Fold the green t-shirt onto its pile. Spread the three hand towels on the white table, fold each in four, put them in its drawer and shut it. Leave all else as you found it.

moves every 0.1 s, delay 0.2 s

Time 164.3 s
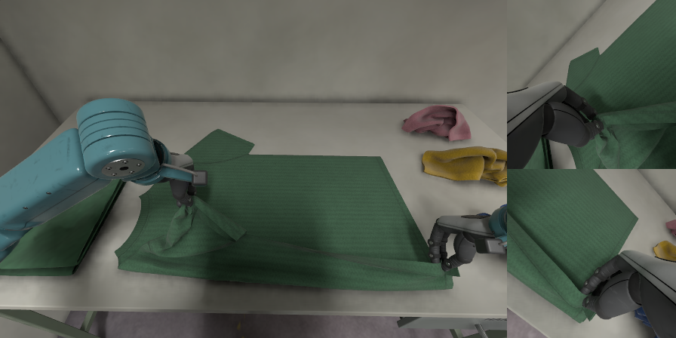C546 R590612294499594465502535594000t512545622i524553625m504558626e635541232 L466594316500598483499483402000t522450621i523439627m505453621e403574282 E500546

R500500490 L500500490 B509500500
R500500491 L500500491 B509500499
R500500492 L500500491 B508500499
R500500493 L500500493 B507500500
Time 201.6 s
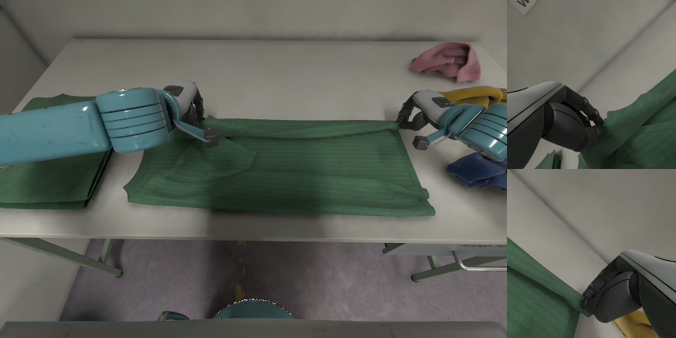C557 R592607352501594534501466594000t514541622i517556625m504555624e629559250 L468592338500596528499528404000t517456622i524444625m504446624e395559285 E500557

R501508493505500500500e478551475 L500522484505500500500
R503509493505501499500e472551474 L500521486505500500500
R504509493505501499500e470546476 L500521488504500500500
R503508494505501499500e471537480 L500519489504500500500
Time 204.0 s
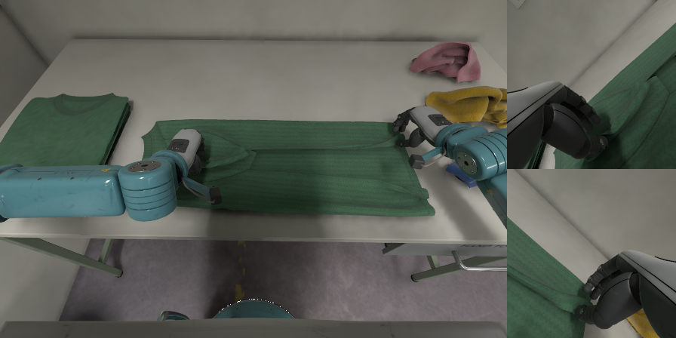C557 R592613347501594535501465594021t515528624i521565625m504565625e614588238 L468611326500596529499529404021t515471625i521436626m504436625e394569279 E500557

R500500503491500500500t500498500i500501500m500502500e509485517 L500500504491500500500t500501500i500499500m500499500
R500500504490501500500t500494500i500506500m500506500 L500500504491500500500t500507500i500493500m500493500
R499499504490500500500t500498500i500502500m500502500e505487519 L500500504491500500500t500502500i500499500m500499500
R499499505490500501500t500493500i500507500m500507500e503488519 L500500504491500500500t500506500i500494500m500494500
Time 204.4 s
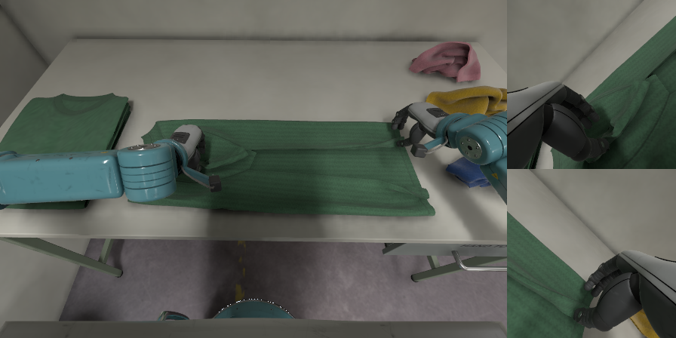C557 R592613347500597525501475597031t515524624i521570625m504570625e616584244 L468611327500598520499520402029t515475625i521431626m504431625e394566281 E500557

R500500505490500501500t500498500i500502500m500502500e502489519 L500500504490500500500t500501500i500499500m500499500
R499500504490500500500t500493500i500506500m500506500e499492519 L500501504490500500500t500507500i500494500m500494500
R499499504490500500500t500498500i500502500m500501500 L500501504491500500500t500502500i500499500m500499500
R499499504490500500500t500493500i500507500m500506500 L500501503491500500500t500506500i500494500m500494500
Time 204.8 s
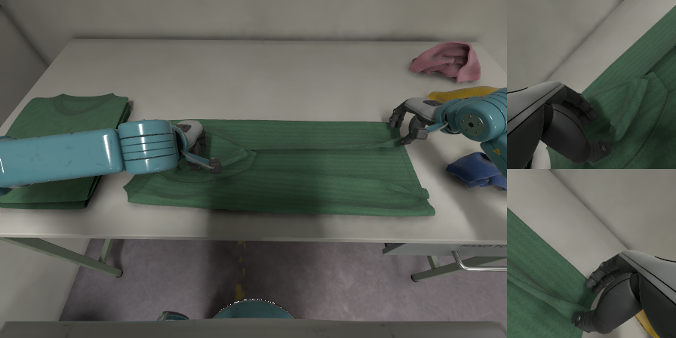C557 R591613349500600509501491600041t515519624i521575625m504575625e617579252 L468611328500600505499505400038t515479625i521426626m504426626e395564283 E500557

R500500503490500500500m500505500 L500501502491500500500t500506500i500494500m500493500
R500502501491500500500 L500502501492500500500
R500503500492500500500 L500503499493500500500
R500504498492500500500 L500504497494500500500
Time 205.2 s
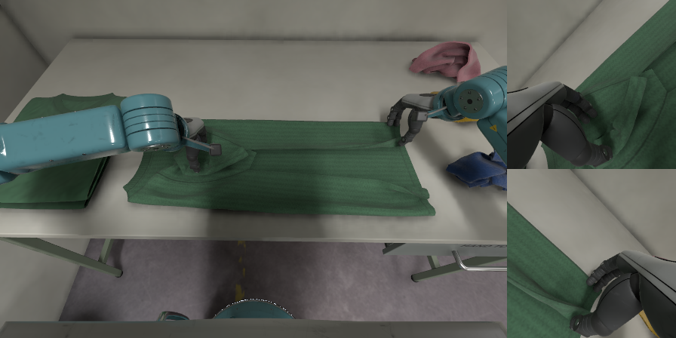C557 R591613349500600494501506600054t515513624i521582625m504581625e615577260 L468611328500600492499492400052t515486625i521420626m504419626e397562285 E500557

R500504497492500500500 L500504496495500500500
R500503494 L500503492497500500500
R501501491 L500501488
R501500487 L499500482
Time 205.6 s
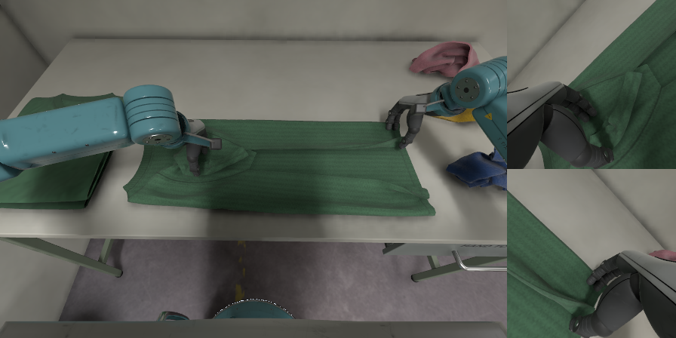C557 R591614348500599483501517599056t515512624i521582625m504582625e613576264 L468613327500599483499483401055t515488625i521418626m504417626e398562285 E500557

R501499485 L499500478
R501500483 L499501475
R501500480 L499501472e494500495
R502500478 L499501471
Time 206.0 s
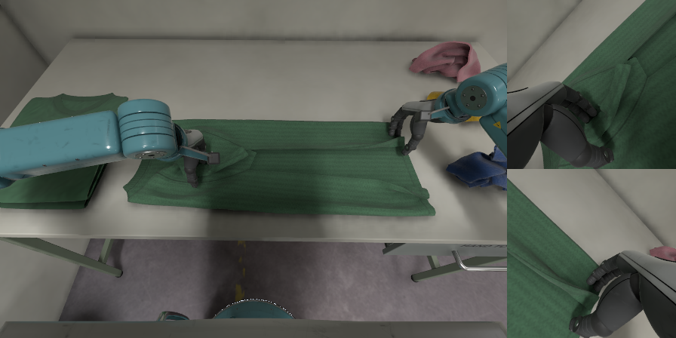C557 R592614342500599483501517599056t515512624i521582625m504582625e616575260 L468613319500599483499483401055t515488625i521418626m504417626e396563284 E500557

R502500477e510497481 L499500471
R501500477 L499500473
R501500477 L499500477
R501500478 L499501482
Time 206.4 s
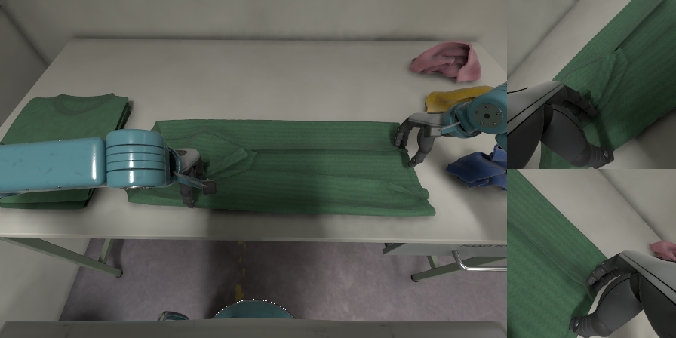C557 R592615334500599483501517599056t515512624i521582625m504582625e621574253 L467613308500599484499484401055t515488625i521418626m504417626e394564281 E500557

R499500478499500500500 L500500487499500500500
R495497479498500500500 L500496492
R489495478497500501500 L500491495498500500500
R480490477497500501500 L500485497
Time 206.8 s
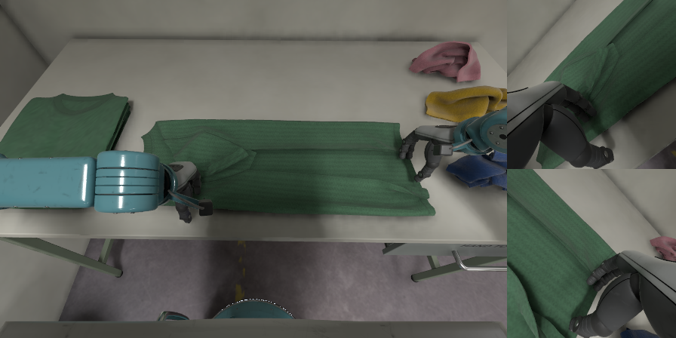C557 R592614324500599483501517599056t515512624i521582625m504582625e626570244 L467613299500599483499483401055t515488625i521418626m504417626e393566280 E500557

R474487476496500500500e499502501 L500480498
R470485477496500500500 L500477499499501500500
R470485480497500500500 L500478499498500501500
R474487483497500500500 L500481499498500501500
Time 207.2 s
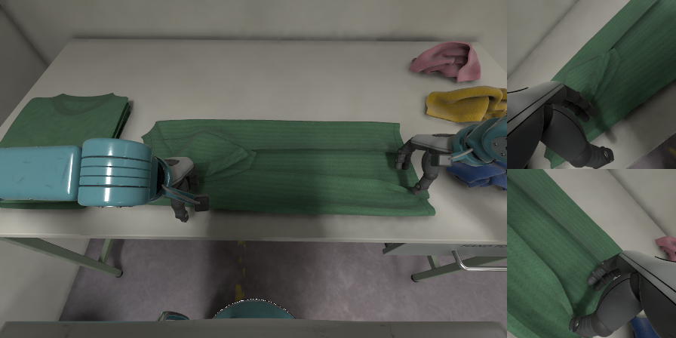C557 R585611315500598479501521598056t515512624i521582625m504582625e627568242 L467607298500598482499482402055t515488625i521418626m504417626e393564281 E500557

R480490487497500500500 L500485499
R489494493 L500491499
R496498498
hold
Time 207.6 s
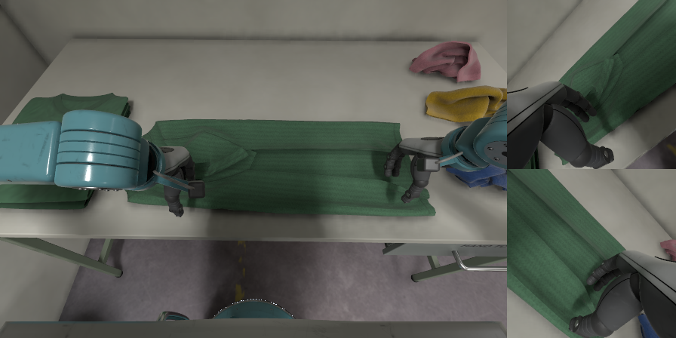C557 R573605307500597475501525597056t515512624i521582625m504582625e625571246 L467598298499598480499480402055t515488625i521418626m504417626e394560284 E500557

hold
R501503496 L502499507500503500500e498494501
R501506491499500500500 L504498514501506500500
R501509487 L505497518502507499500
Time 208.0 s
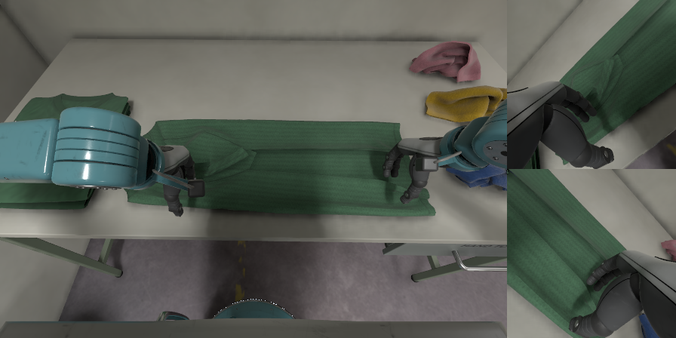C557 R573605306500597475501525597056t515512624i521582625m504582625e624571247 L467598298499598479498479402055t515488625i521418626m504417626e395560284 E500557

R501510486 L505496520502508499500
R502510487e506496485 L505495522501508500500
R503510488e506495485 L506496523502508500500
R504510490e505493487 L507496522503509499500
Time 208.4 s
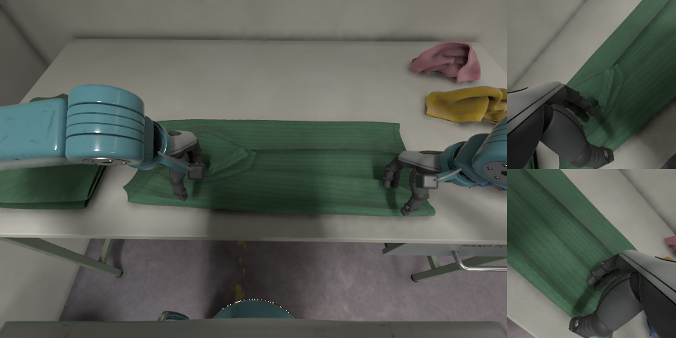C557 R573608302500597474501526597056t515512624i521582625m504582625e626569242 L469597305498598481489481402055t515488625i521418626m504417626e394557285 E500557

R506509493e506491488 L507496521503511499500
R509508495 L507496519504512499500
R512507497 L507497518504512499500
R515504500 L506497516503510499500
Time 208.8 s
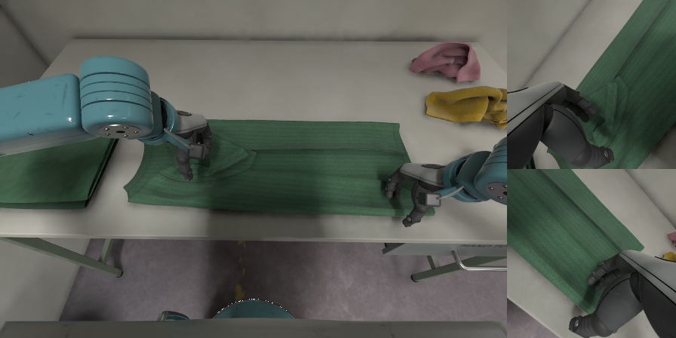C557 R575613297500597474501526597056t515512624i521582625m504582625e629567237 L472595315496599485473485405055t515488625i521418626m504417626e395555286 E500557

R519502503 L505497514502508499500
R522501505 L504498514502507499500
R523500507 L504498513502507498500
R521500510e504483499 L504498512502507498500
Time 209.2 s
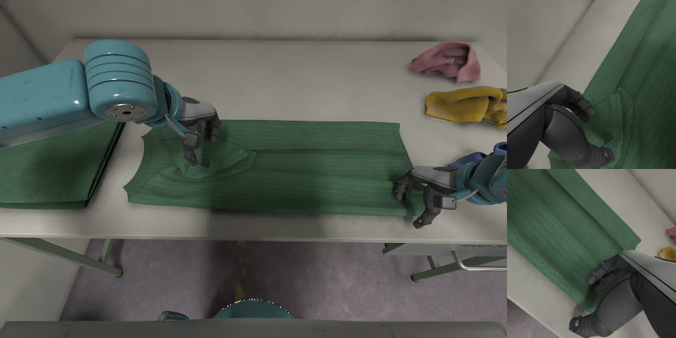C557 R582614298500597474501526597056t515512624i521582625m504582625e632559233 L474594322495599490460489409055t515488625i521418626m504417626e396554287 E500557

R518500512e502494499 L504498512502507499500
R515500517 L504498512502506500500
R514500522 L505498512501506499500
R511501526 L505498512501506499500
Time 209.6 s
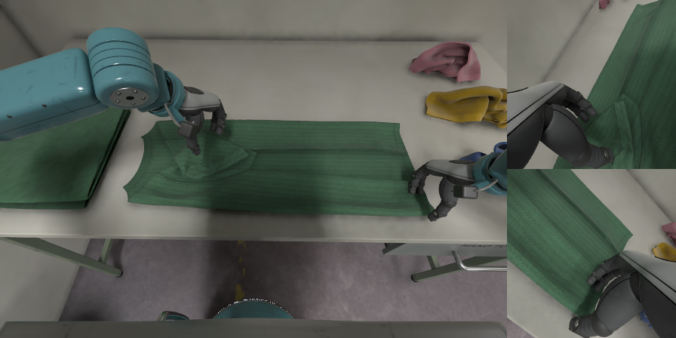C557 R591614302500597474501526596056t515512624i521582625m504582625e634551232 L476593327496600493451492413055t515488625i521418626m504417626e396554287 E500557

R509501526 L504498512502506499500
R505500521501498500500 L503498510502506499500
R501498516502496500500 L503498508501506499500
R494491511503494500500 L503498507501506499500
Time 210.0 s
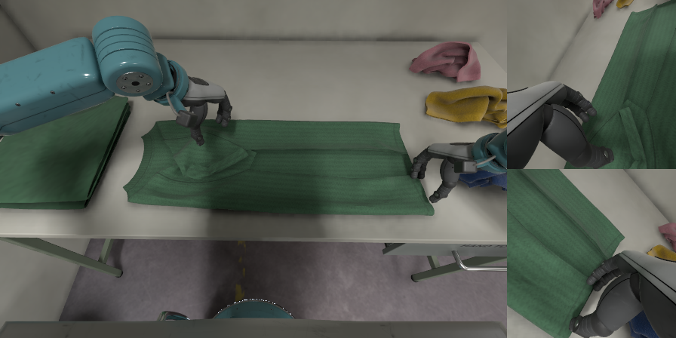C557 R595614313500596474501526596056t515512624i521582625m504582625e631560237 L478592332496600495443494418055t515488625i521418626m504417626e398554289 E500557

R487484509503491500500 L503499507501505499500
R480476507504489501500 L503499507501505499500
R475472506504489501500 L503498506502505499500
R473470505504489501500 L503498505502505498500
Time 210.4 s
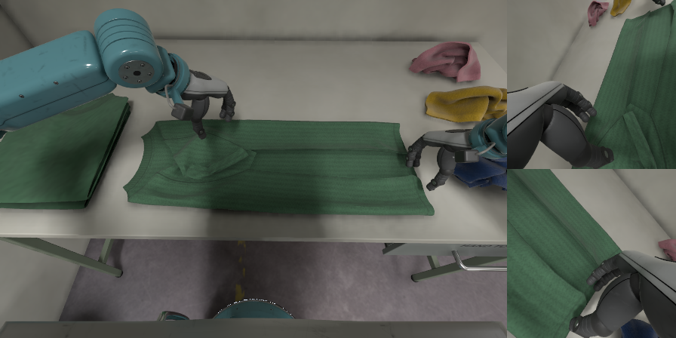C557 R592610317502597477490523597056t515512624i521582625m504582625e630563241 L479592336497600497436496423055t515488625i521418626m504417626e398553289 E500557

R474470504504489501500 L503499505501505498500
R478474503504489501500 L502499504501505499500
R484481502503490500500 L502499503501504499500
R491490501502494500500
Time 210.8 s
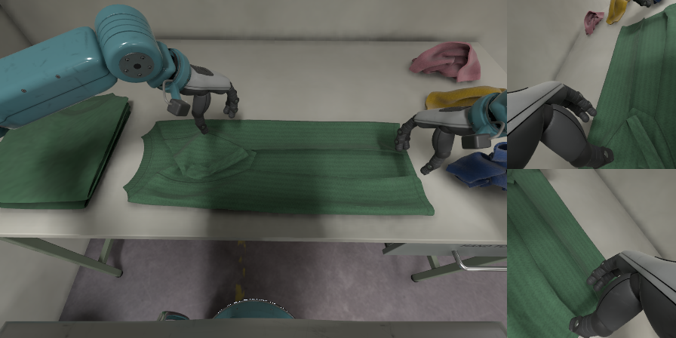C557 R582599319504599483476517596056t515512624i521582625m504582625e628564247 L480591338499600499431499427055t515488625i521418626m504417626e399554289 E500557

hold
hold
hold
R500500500
R499500500 B500499500
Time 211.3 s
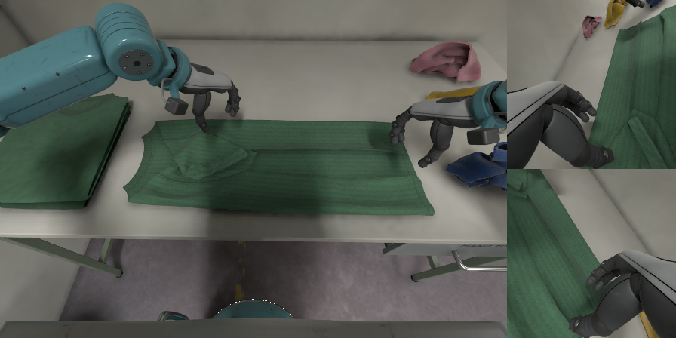C557 R578593320505599487467514594056t515512624i521582625m504582625e627564250 L481591339500600500429500430055t515488625i521418626m504417626e399554290 E500557

R497500500 B500498500
R496500500 B500496500
R495500500 B500495500
R495500500 B501494500
R493500500 B501493499
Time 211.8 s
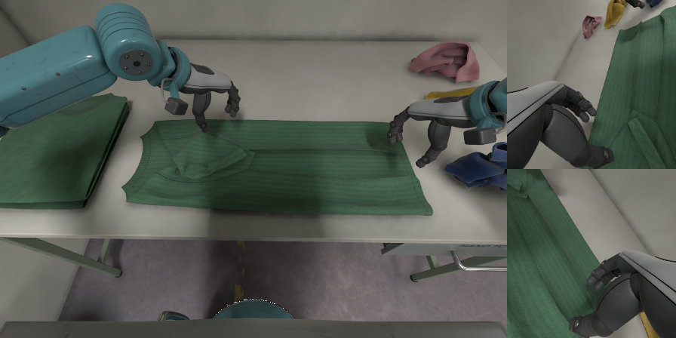C557 R577593320505599487467514594056t515512624i521582625m504582625e626565251 L481591339500600500429500430055t515488625i521418626m504417626e399554290 E500557

R491500500 B501492499
R490500499 B500491499
R490500499500499500500 B500490500
R489500499e493509507 B500489500
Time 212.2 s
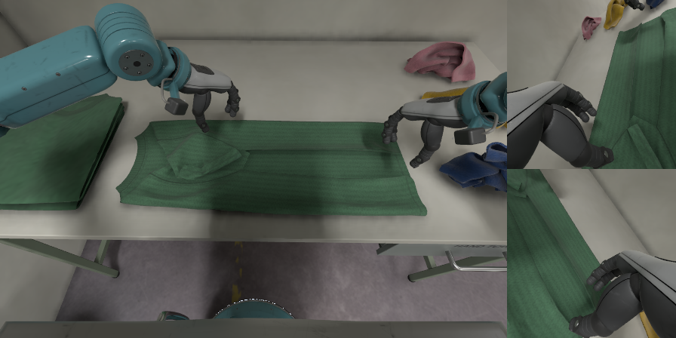C557 R573593320505599487467514594056t515512624i521582625m504582625e625566253 L481591339500600500429500430055t515488625i521418626m504417626e399554289 E500557

R487500500 B501488499
R486501500 B501488499
R486500500 B501487499
R485500499 B501486500
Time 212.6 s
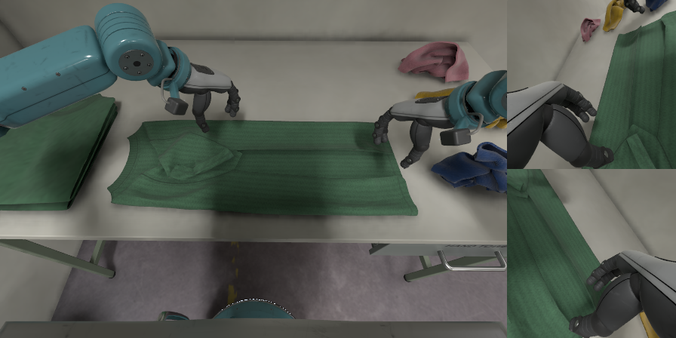C557 R568593320505599487467514593056t515512624i521582625m504582625e622569256 L481591339500600500429500430055t515488625i521418626m504417626e398554289 E500557

R485500499 B501485500
R484500499 B501484499
R483500499 B501484499
R483500499 B501484499
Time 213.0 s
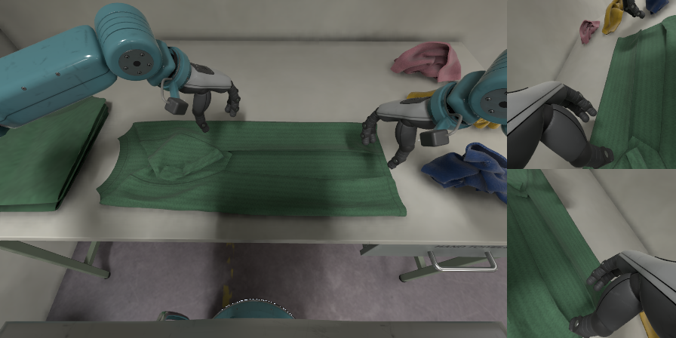C557 R562593319505599487467514593056t515512624i521582625m504582625e618571260 L481591339500600500429500430055t515488625i521418626m504417626e398554289 E500557

R482500499 B501484499
R483500499 B501484499
R483500499 B501483499
R482500500 B501483499
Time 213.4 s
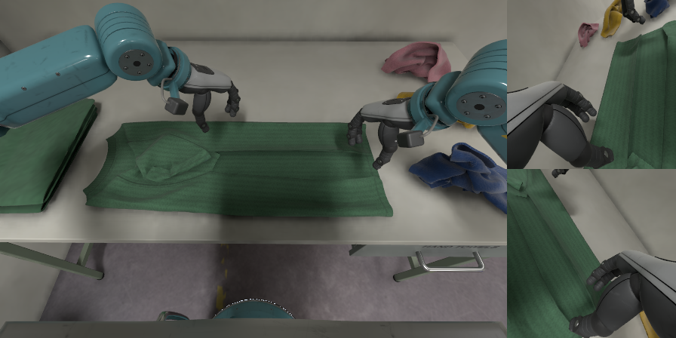C557 R554593319505599487467514593056t515512624i521582625m504582625e614574265 L481591339500600500429500430055t515488625i521418626m504417626e398554289 E500557

R482500500 B501483499
R482500499 B501483499
R482500499e485507510 B501484499
R483500499 B501484499
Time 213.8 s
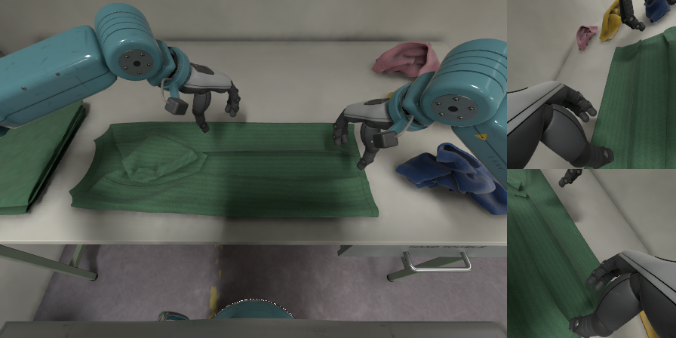C557 R547593319505599487467514593056t515512624i521582625m504582625e608576270 L481591339500600500429500430055t515488625i521418626m504417626e398554289 E500557

R483500499 B501484499
R484500499 B501484499
R485500499 B500485500
R485500499 B500486500
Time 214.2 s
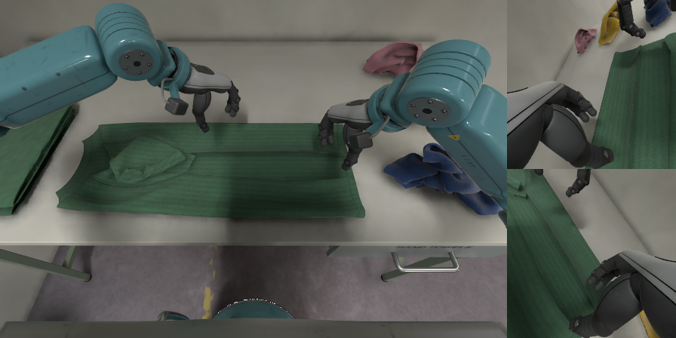C557 R540593318505599487467514593056t515512624i521582625m504582625e602578274 L481591339500600500429500430055t515488625i521418626m504417626e398554289 E500557

R485500499500499500500 B501487499
R486500500 B501487499
R488500500 B501488499
R489499499 B501489499
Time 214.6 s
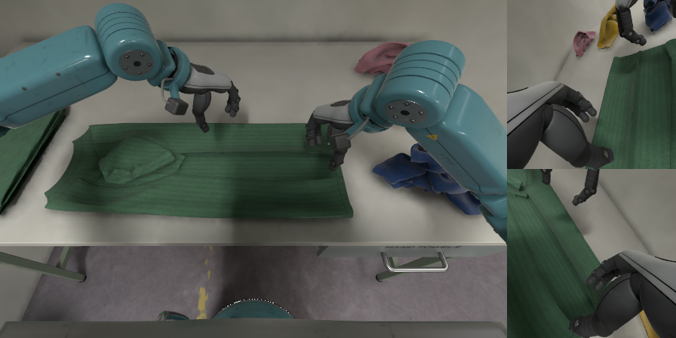C557 R533593318505599487466514593056t515512624i521582625m504582625e598579278 L481591339500600500429500430055t515488625i521418626m504417626e398554289 E500557

R489500499 B501490500
R490500500e490504504 B500491500
R491500500 B500492500
R492500499 B500493499
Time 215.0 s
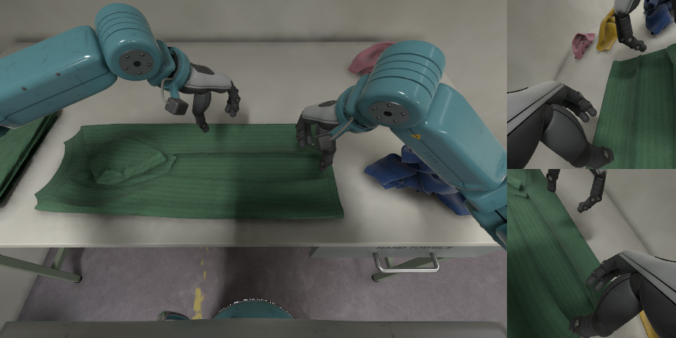C557 R529593318505599487466514593056t515512624i521582625m504582625e594579280 L481591339500600500429500430055t515488625i521418626m504417626e399554289 E500557

R494500500 B501494499
R495500500 B501495500
R496500500 B500496500
R497500499
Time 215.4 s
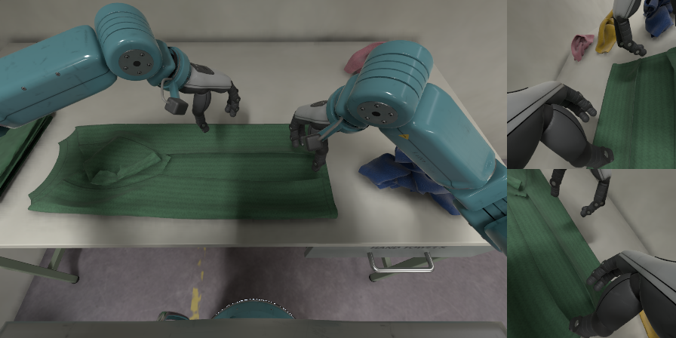C557 R526593318505599487466514593056t515512624i521582625m504582625e591580282 L481591339500600500429500430055t515488625i521418626m504417626e399554290 E500557

B500499500
R499500500
hold
hold
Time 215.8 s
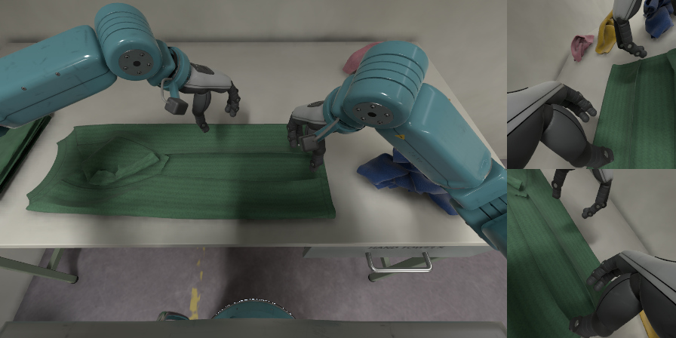C557 R525593317505599487466514593056t515512624i521582625m504582625e590580282 L481591339500600500429500430055t515488625i521418626m504417626e399554290 E500557

hold
R501502498501495501500e510496498 L508503502500504500500
R503505495501490501500e520491495 L516506505500507500500
R506507494502488501500e525488492 L523508507500509500500
R506508493502488502500e525489490 L526509508500509500500
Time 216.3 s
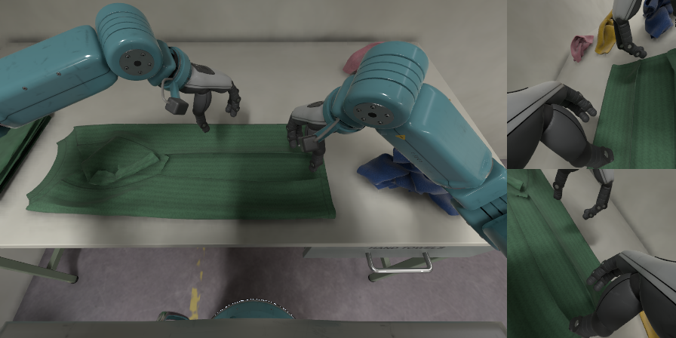C557 R525594317505599488463513592056t515512624i521582625m504582625e592579282 L482591339500600500428500431055t515488625i521418626m504417626e400554290 E500557

R506510491501488502500e523494488 L529511509500509500500
R506510491501488502500 L532512510501509500500
R507511491501488502500 L534512510501509500500
R507511490501488502500 L535512510500509500500
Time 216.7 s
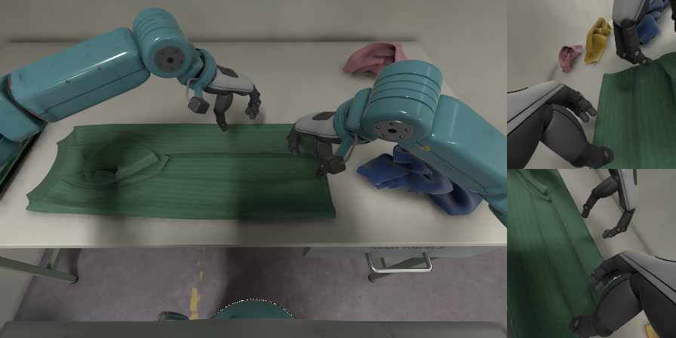C557 R527597314505599491448510584056t515512624i521582625m504582625e601575278 L492595342500600499419499441055t515488625i521418626m504417626e410555295 E500557

R508511490501489502500 L536513510500509499500
R508511490502489501500 L536513511501509499500
R507511490502488501500 L535513511501508500500
R507511490501488502500 L534512510501508500500
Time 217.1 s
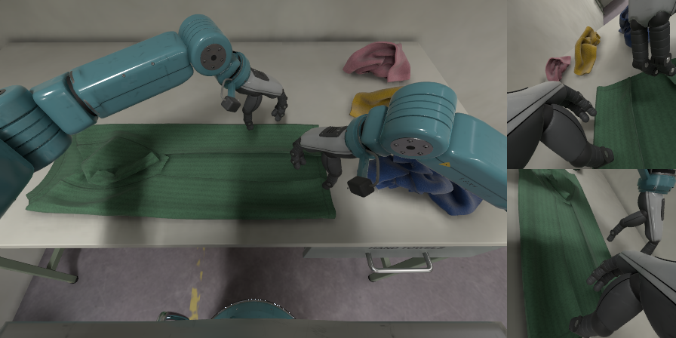C557 R530601310504600493433507574056t515512624i521582625m504582625e609575271 L507600347500600499412500453055t515488625i521418626m504417626e425558299 E500557

R507511491501488502500 L532512509500509500500
R507510491502488502500 L531511509500509500500e543493499
R505509492502488501500 L528510509501509500500e543488498
R504507493501488501500e514478498 L524508508501508500500e543488495
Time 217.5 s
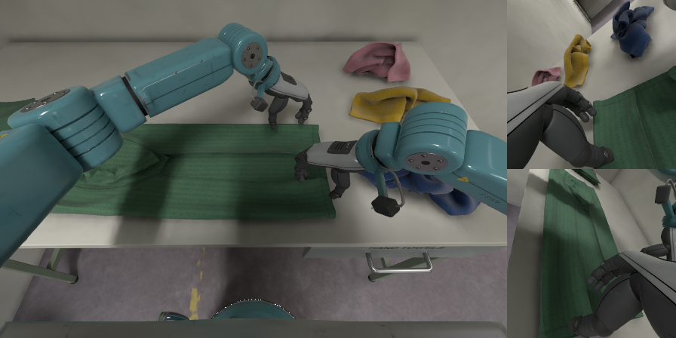C557 R532606307503600496423505563056t515512624i521582625m504582625e615573264 L520605351500600500407500463055t515488625i521418626m504417626e442558300 E500557

R502506495501489501500e517460508 L517506506501507500500e537491493
R502503497501491502500e515450513 L511504505501506500500e533491492
R503502498500493502500e510451513 L508503504501506500500e533491490
R504502499e506467508 L505502501
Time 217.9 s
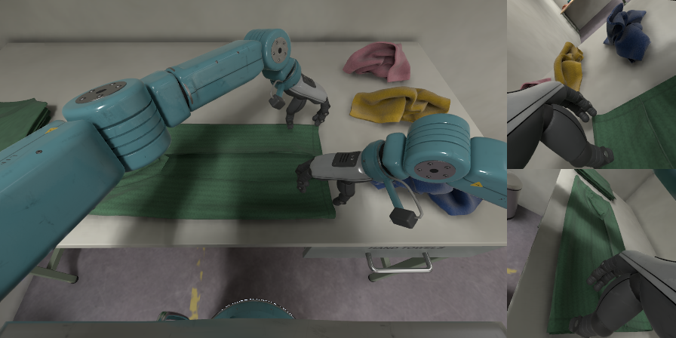C557 R534609304502600499413502549056t515512624i521582625m504582625e621565263 L531609354500600499403500475055t515488625i521418626m504417626e461554299 E500557

R503501500500499500500 L502502500500501500500
hold
hold
R500503500 L500502500501499500500
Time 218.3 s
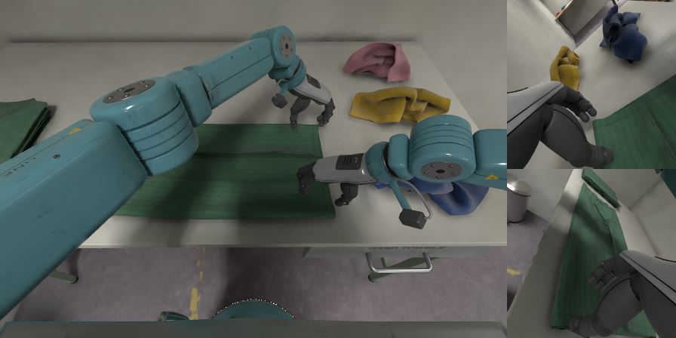C557 R535610303500600500409500541056t515512624i521582625m504582625e624551267 L534610355500600500402500482055t515488625i521418626m504417626e469552296 E500557

R499506500 L500505500502498500500
R499508500 L499508499502498501500
R499508499 L499508498502498501500
R500509499 L500509498502498500500
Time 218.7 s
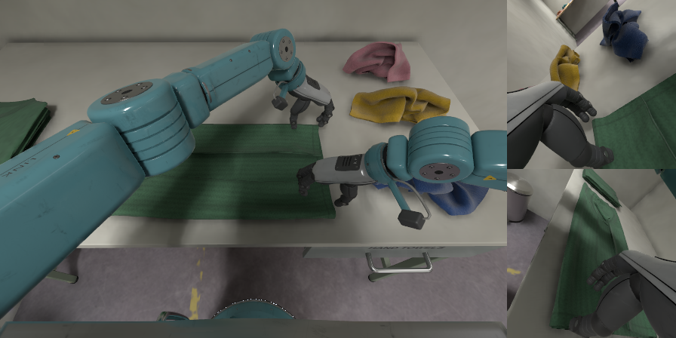C557 R535611303500600500409500541056t515512624i521582625m504582625e623551267 L534611355500600502402500480055t515488625i521418626m504417626e467553297 E500557

R499510500 L500510499502498500500
R499510500 L499510499503498501500
R500509500 L499509499
R500507500 L500507499502499500500
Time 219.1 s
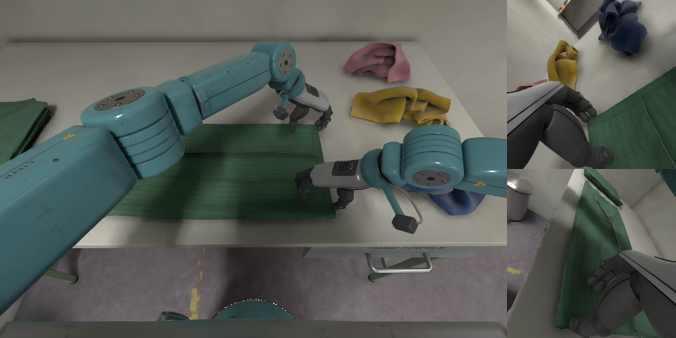C557 R535615303500600500409500541056t515512624i521582625m504582625e623553267 L534615354499600504403500478055t515488625i521418626m504417626e464556297 E500557

R500505500 L500505499502498500500
L500503499
R500502500 L500502499t501501500m501500500
Li499499500
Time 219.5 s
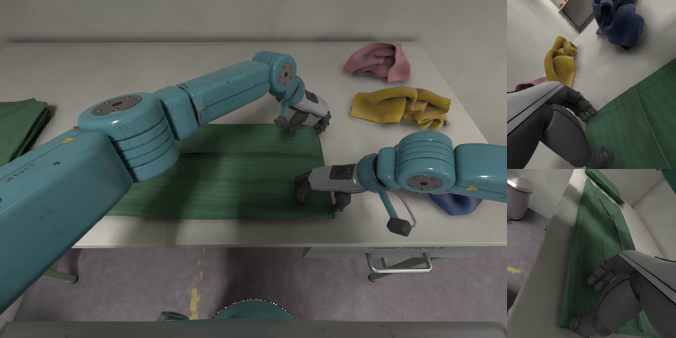C557 R535618303500600500409500541056t515512624i521582625m504582625e622555267 L534618354498600508403500475055t515488625i521418626m504417626e461558297 E500557

Rt501500500
hold
Rt501502500i500498500m500498500 Lt500499500i500501500m500502500
Rt501505500i500497500m500499500 Lt500495500i500503500
Rt501510500i499495500m500497500 Lt501490499i500506499m500503499
Rt501513499i499493500m500496500 Lt501486498i500509499m500504499
